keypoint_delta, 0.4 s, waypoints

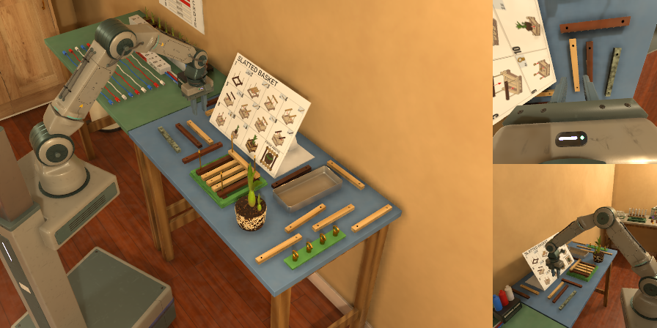R -194 1173 1630, 0 100 0, -81 0 -58, 30. Base. Camera 1298, -1 66 75, 100 2 0

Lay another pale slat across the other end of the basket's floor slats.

R484544521500500500500500500 B500500500
